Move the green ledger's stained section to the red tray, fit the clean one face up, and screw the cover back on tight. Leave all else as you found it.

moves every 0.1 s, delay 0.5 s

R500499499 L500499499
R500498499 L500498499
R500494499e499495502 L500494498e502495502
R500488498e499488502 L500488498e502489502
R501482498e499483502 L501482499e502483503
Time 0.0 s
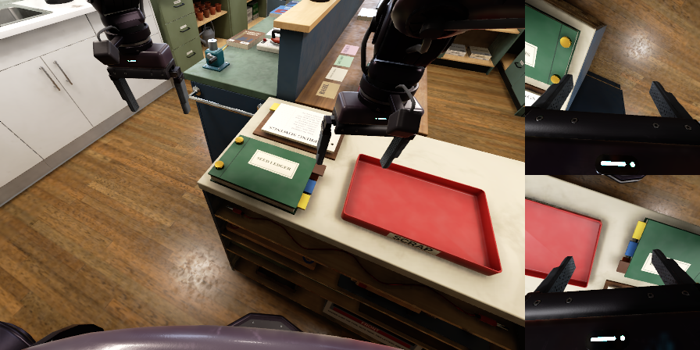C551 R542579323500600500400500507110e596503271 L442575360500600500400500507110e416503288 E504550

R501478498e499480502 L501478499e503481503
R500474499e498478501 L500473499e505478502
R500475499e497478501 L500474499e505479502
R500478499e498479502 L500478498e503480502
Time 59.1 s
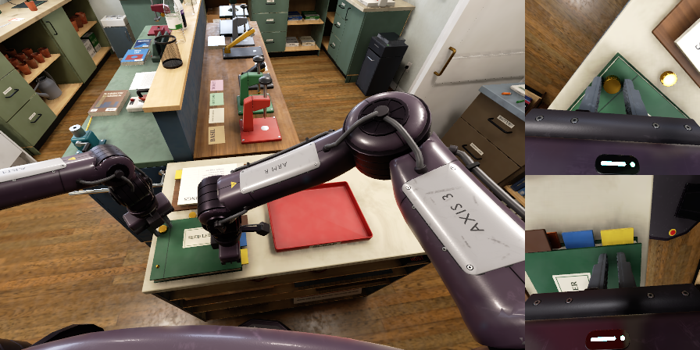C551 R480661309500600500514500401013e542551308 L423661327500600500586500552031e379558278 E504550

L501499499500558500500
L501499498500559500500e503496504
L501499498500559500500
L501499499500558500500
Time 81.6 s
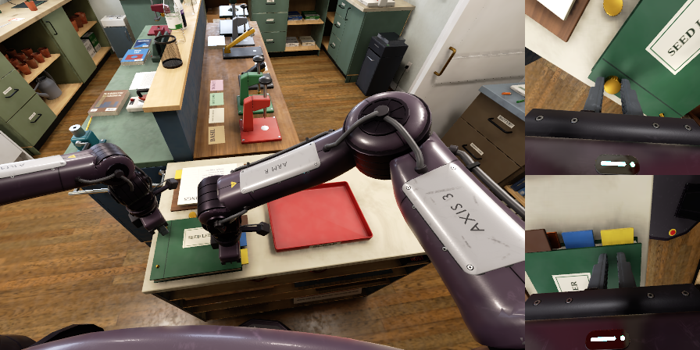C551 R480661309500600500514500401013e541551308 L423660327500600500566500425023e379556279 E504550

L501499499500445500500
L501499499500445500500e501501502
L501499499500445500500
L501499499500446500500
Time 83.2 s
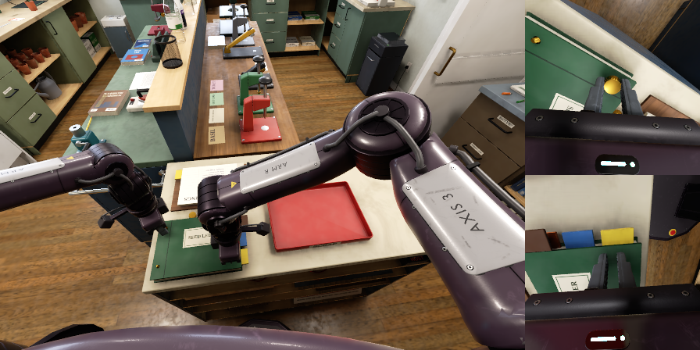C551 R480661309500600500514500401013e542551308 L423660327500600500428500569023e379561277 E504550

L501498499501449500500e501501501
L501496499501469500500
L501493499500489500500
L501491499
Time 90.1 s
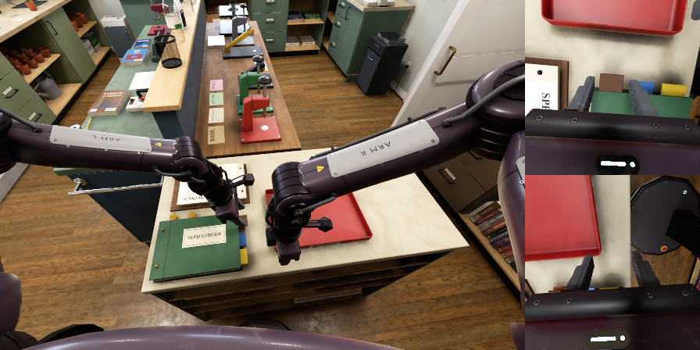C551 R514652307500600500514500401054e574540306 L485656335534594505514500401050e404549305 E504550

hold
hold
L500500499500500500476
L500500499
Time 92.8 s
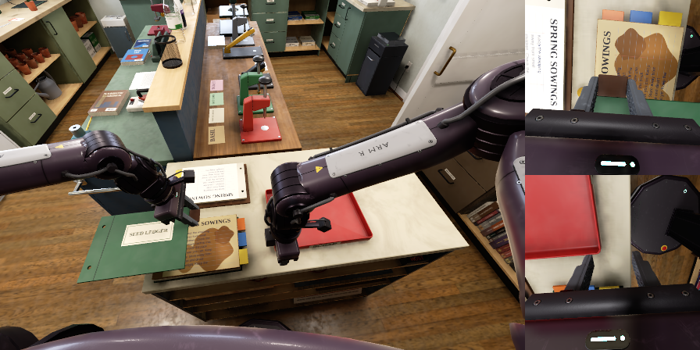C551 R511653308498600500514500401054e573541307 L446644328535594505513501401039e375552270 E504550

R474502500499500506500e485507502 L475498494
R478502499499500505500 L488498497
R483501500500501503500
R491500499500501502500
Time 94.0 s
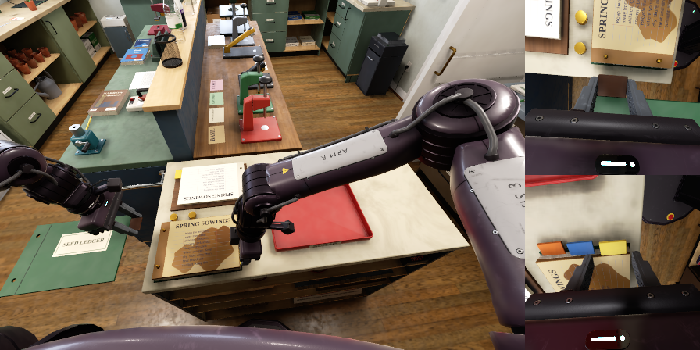C551 R487655308483598498513500401054e563548309 L413643322534594505513500401039e370557249 E504550

R501504496
R501501495
R501501496
R501503497
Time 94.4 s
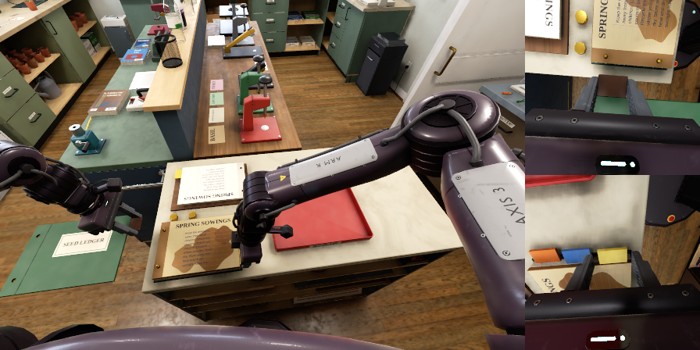C551 R488662308483598497514499401050e562552309 L413643322534594505513500401039e371557249 E504550

R501507497
R501511498
R498508499
R495502500501500500491
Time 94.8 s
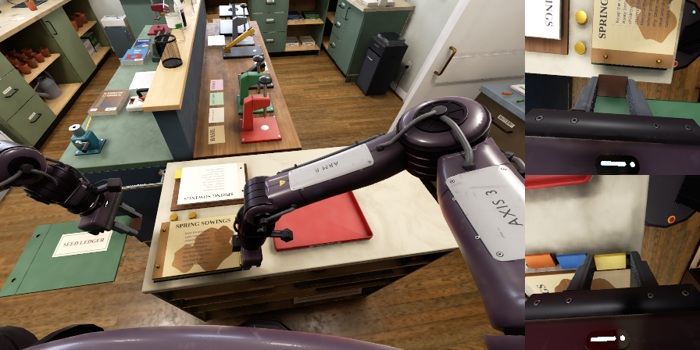C551 R488663307483598497514500401050e562554310 L413643322534594505513500401039e371557249 E504550

R496499501
hold
R500499500
R500499501
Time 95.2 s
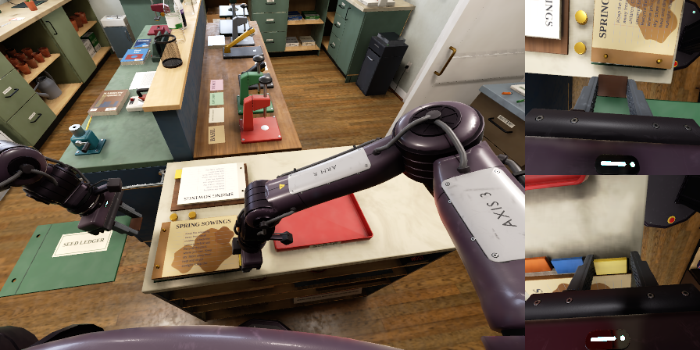C551 R488667306483598497514500401050e561556310 L413643322534594505513500401039e371557249 E504550

hold
R500499501500500501497
R500499501500500501497e498496500
Re497496500
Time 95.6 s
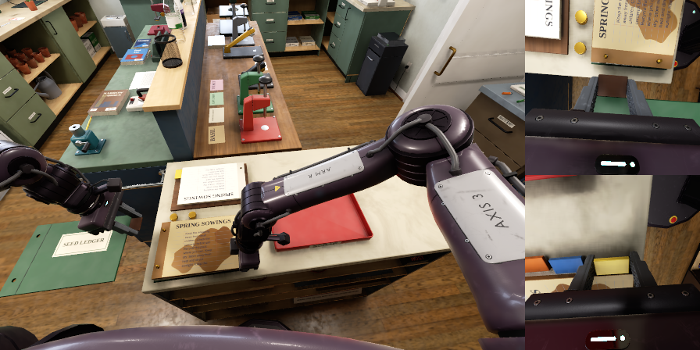C551 R486667307483599498514500401044e559557310 L413643322534594505513500401039e371557249 E504550

R500499500500500500497
R500499500500500500497
R500499500501500500497
hold
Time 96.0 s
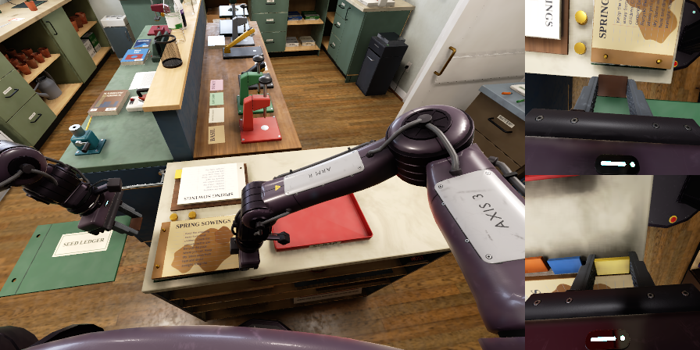C551 R486668307483598497514500401044e559556310 L413643322534594505513500401039e370557249 E504550

hold
R501493500500501499500
R501487500500501498500
R500489499500500505500
R499495498499500514500
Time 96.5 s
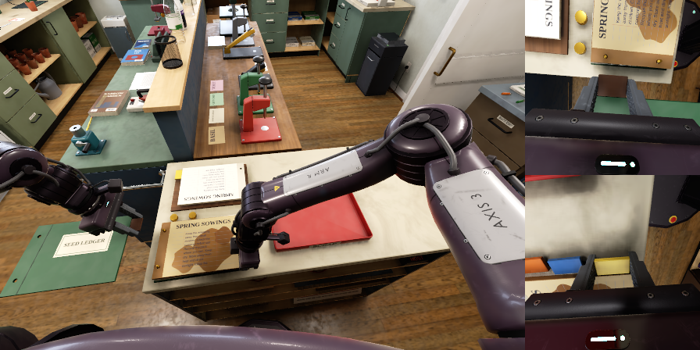C551 R486668307483599498514500401044e559556310 L413643322534594505513500401039e370557249 E504550

R499498498498500518500
R500498498498500519500
R500499499498500519500
R500500499498500518500
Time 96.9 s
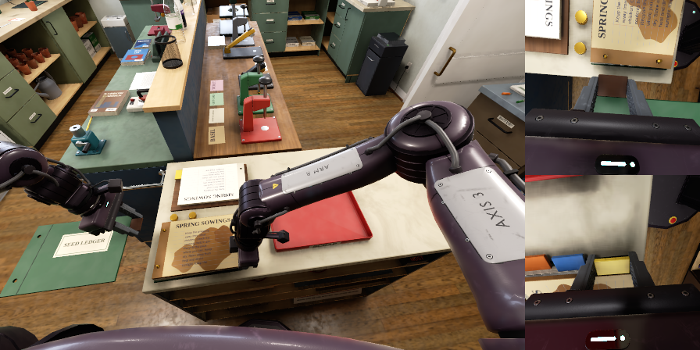C551 R486665307484599498513500401044e561554310 L413643322534594505513500401039e371557249 E504550

R500499499499501512500
hold
R501499499
R501499499500500501490
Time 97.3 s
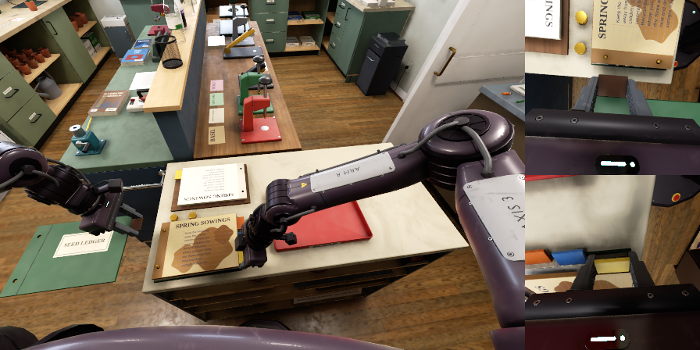C551 R485664307459591495513500401044e578560307 L413643322534594505513500401039e370557249 E504550

hold
hold
hold
hold
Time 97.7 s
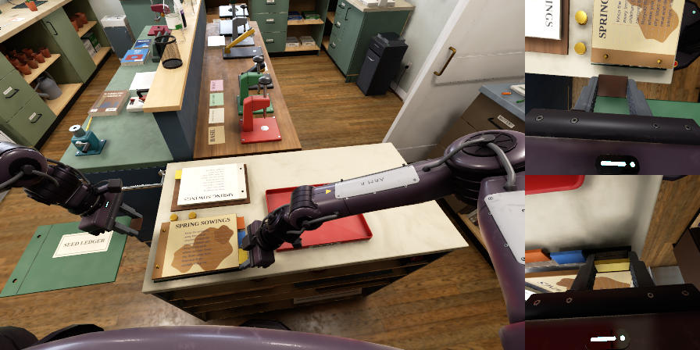C551 R485665307448585493513500401044e583563305 L413643322534594505513500401039e370557249 E504550

hold
hold
hold
R501499499500500502500
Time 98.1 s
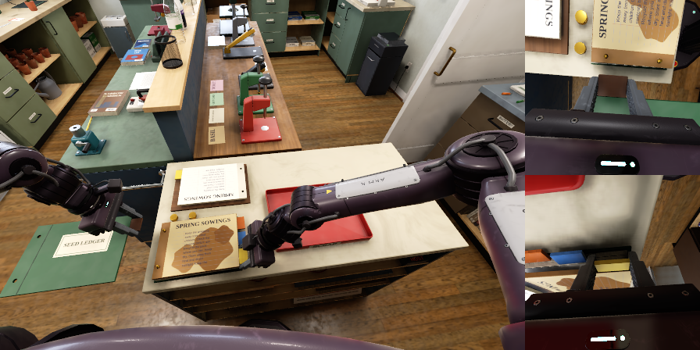C551 R485665307447585493513500401044e584563305 L413643322534594505513500401039e370557249 E504550

R501499499500500503500
R501498499500500505500
R501497499500500506500e507502497
R501495499500500505500
R500492499500500504500
R500493499
hold
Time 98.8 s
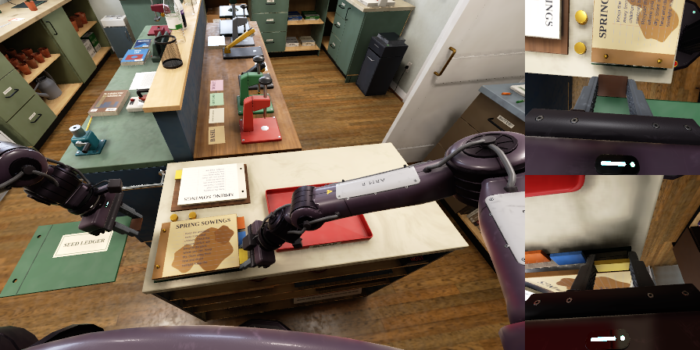C551 R485665307446584492513499401044e585564304 L413643322534594505513500401039e371557249 E504550

R501498499
R501498499501500502500
hold
hold
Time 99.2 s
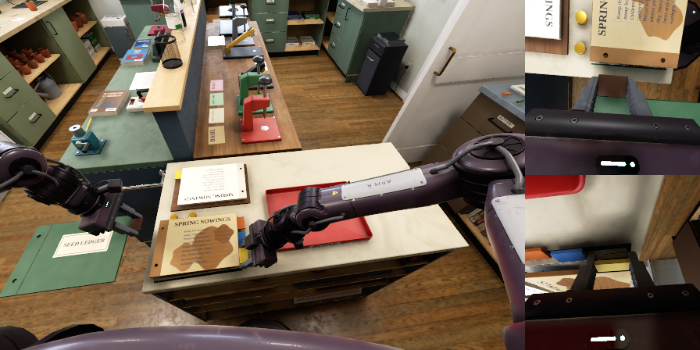C551 R485663307442581492513500401044e587563303 L413643322534594505513500401039e370557249 E504550

R501490499501500500500
R503481500501500499500
R516479504501500499500
R531482508501500499500e520480491 Le500499503
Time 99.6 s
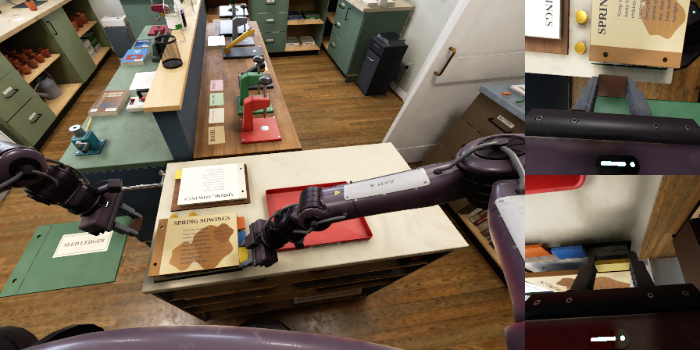C551 R485663307441580492513500401044e587563303 L413643322534594505513500401039e370557249 E504550

R544489512
R550494514500500500500
R553497515e534499476 Le499499504
R553498516e532502474 Le500499504
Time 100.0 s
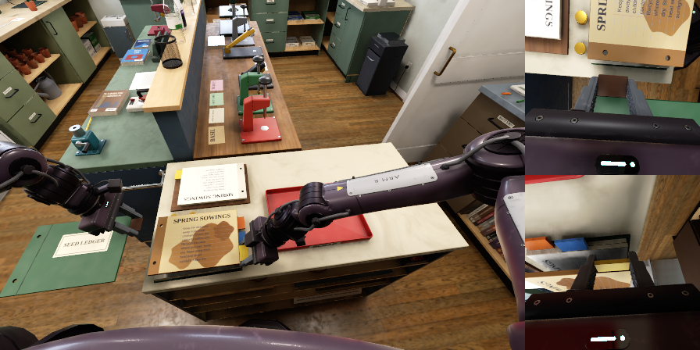C551 R488657308443582493513501401044e590559302 L413643322534594505513500401039e371557249 E504550

R552500515e529506474 Le500499503
R552500515e524504476 Le500499503
R552501515e520504476
R552501516501501500500e517505479 Le500500504
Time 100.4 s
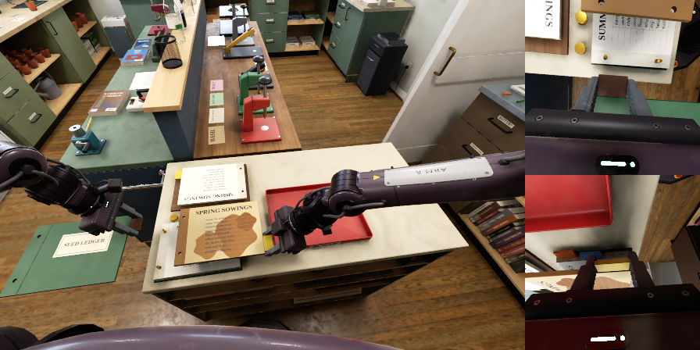C551 R508654314444583493514501401044e604553293 L413643322534594505513500401039e370557249 E504550

R553501515
R553501515
R552501515e507503489
R552501515e505504493
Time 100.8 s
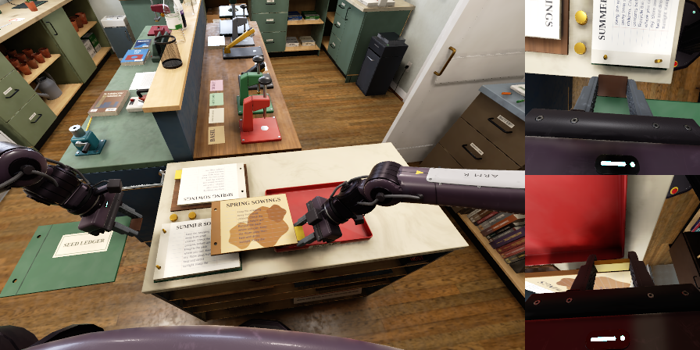C551 R531654322444583493514501401044e615554282 L412643322534594505513500401039e370558249 E504550

R551503515 Le500501504
R547505514e498499504
R530510508e495500507
R512513504e495506508 L500498499500500501500
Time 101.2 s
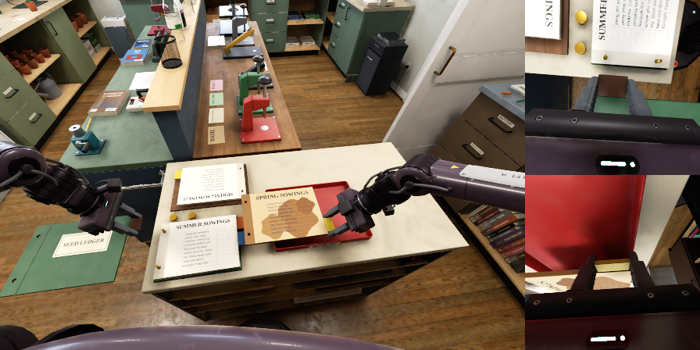C551 R554655329445583493513501401044e620555275 L412643322534594505513500401039e370558249 E504550

R503511499
hold
hold
hold
